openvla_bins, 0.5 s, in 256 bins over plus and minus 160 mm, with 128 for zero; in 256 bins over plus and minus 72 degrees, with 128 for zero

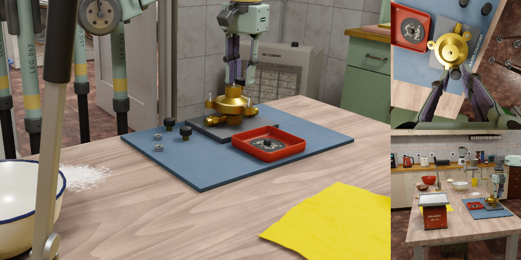R 98 -116 1022, -2 93 36, -79 -24 56, 28. Camera 371, 2 -93 -36

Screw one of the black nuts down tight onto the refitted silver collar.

128 128 128 129 63 103 28
